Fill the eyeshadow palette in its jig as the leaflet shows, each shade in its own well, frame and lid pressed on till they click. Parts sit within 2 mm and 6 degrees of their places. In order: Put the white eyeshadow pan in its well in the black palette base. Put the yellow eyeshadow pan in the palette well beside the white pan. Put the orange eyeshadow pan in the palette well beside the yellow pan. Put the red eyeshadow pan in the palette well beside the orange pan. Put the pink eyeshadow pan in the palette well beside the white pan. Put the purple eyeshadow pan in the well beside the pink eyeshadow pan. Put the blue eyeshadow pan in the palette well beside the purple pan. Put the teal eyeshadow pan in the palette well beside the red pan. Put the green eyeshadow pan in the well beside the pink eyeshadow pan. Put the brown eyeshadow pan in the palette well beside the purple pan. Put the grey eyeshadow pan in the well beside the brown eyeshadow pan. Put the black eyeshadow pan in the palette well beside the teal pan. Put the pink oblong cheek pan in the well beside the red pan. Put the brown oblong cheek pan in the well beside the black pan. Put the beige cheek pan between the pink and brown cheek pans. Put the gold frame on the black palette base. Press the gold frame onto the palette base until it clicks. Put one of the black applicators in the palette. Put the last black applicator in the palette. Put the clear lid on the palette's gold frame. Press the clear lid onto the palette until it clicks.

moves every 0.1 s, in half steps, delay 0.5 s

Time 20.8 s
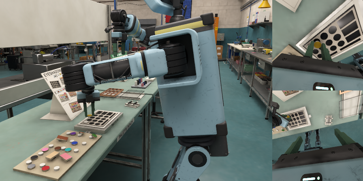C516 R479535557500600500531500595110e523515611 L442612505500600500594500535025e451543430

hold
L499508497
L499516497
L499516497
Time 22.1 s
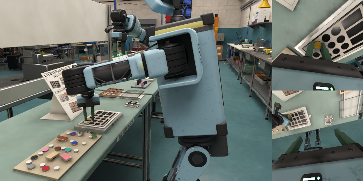C516 R479535557500600500531500595110e523515611 L441615504500600500594500535025e452545429

hold
L500502500500500500506
hold
hold
hold
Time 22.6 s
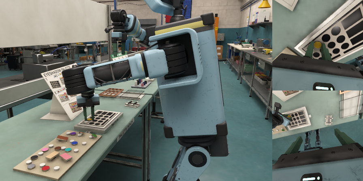C516 R479536557500600500531500595110e523515611 L441615504500600500594500534025e452545430

L501494496
L501480488497502501500
L499472468489514505503
L500480442477534509500
L501492423464548510500
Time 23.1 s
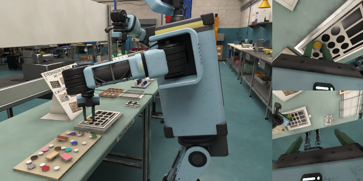C516 R479536557500600500531500595110e523515611 L441615504500600500594500534031e452545430

L500496418458552508500e495468497
L498498420457552507500e494470501
L498500420456550502500e497478501
L499506430464538500500e498488496
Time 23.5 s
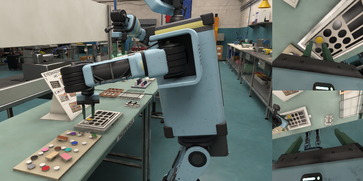C516 R479535557500600500531500595110e523515611 L441611497496600492597506522034e451542427

L497510450478520500500
L498512470491508499500
L499506487
hold
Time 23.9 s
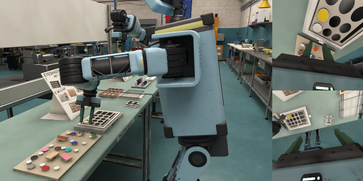C516 R479536557500600500531500595110e522515611 L441611477482591463597510477034e450536426

hold
hold
hold
hold
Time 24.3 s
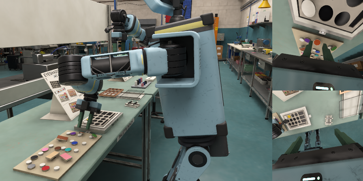C516 R479536557500600500531500595110e522515611 L441613472480589458595508470034e450535424

hold
L495510497500494500500
L491518492500488500500
L492522490500490500500
L496518492500494500500
L499510494
L499502497
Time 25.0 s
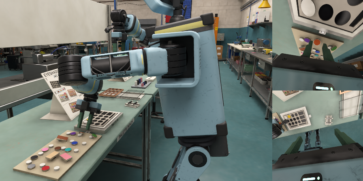C516 R479536557500600500531500595110e522515611 L441613472480589458595508471034e450536424

hold
L500500500500500500489
hold
hold
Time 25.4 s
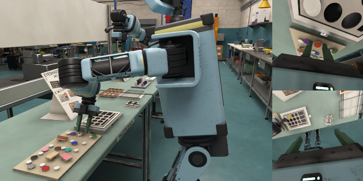C516 R479536557500600500531500595110e522515611 L439617470483589457597508477034e450538423

hold
hold
L500500500500500500497
hold
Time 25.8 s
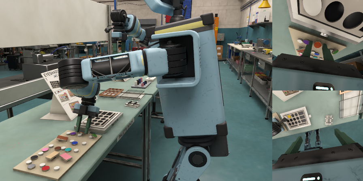C516 R479536557500600500531500595110e522515611 L439617470483589457597508477026e450538423

hold
L502486508
L507470519
L510458538507500497500
L512454558515500496500
L510458586526498491500
L510470608536498486500e502496530
L510484618540498483500e502506533
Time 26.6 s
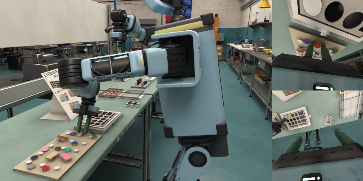C516 R479536557500600500531500595110e522515611 L440615471483589457597508477025e450537424

L508494618540496483500e504516537
L505516600533496486500
L505530575524498492500
L503540543514500497500
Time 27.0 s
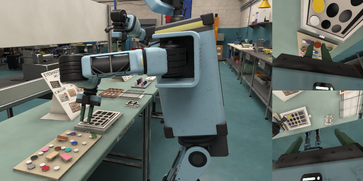C516 R479535557500600500531500595110e522515611 L442606486488595470598506479025e450535429

L500536514506500499500
L500522500
hold
hold
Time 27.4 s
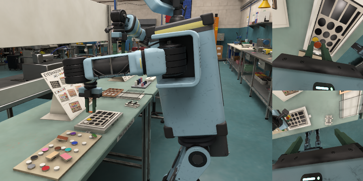C516 R479536557500600500531500595110e522515611 L444608511499600497598500482025e451540437

hold
hold
hold
hold
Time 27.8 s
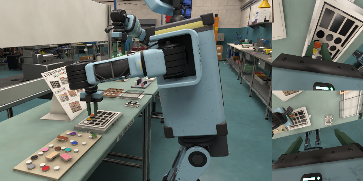C516 R479535557500600500531500595110e522515611 L444613513500600499598500482025e452543438

L497506501
L496512499502500501500
L497512501
L498508499
L501506498
L499506497
hold
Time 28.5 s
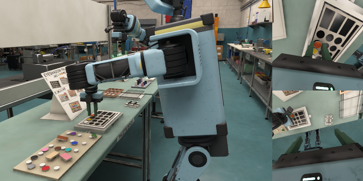C516 R479536557500600500531500595110e522515611 L444614513500600500598500482025e452544438

hold
hold
hold
hold
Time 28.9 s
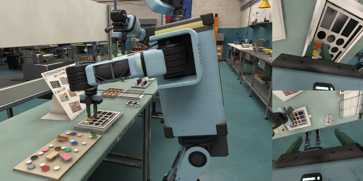C516 R479536557500600500531500595110e522515611 L443615512500600500598500482025e452545438

hold
hold
L500502500500500500506
hold
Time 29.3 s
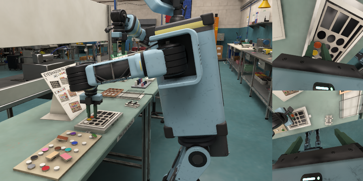C516 R479536557500600500531500595110e522515611 L443615512500600500598500482025e452545438

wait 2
L499490497
L500468493
L494450472500496500500
L488448435500490500500e488464435
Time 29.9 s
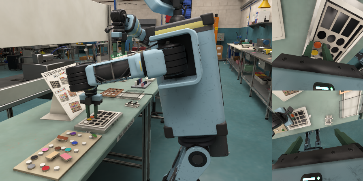C516 R479536557500600500531500595110e522515611 L443615512500600500598500482031e452545438

L483458402500482500500
L480470383500474500500
L478484375498468499503
L477492372498464499500e518488382
L479498373499464497500e529488385
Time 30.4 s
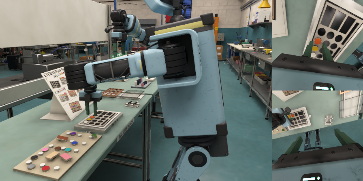C516 R479536558500600500531500595110e522515611 L442607505499600500599501486031e450540430

L479500373500464500500e537490390
L477498372500464500500e546490396
L480502371498464499500e551492402
L479502373498462499500e556492410
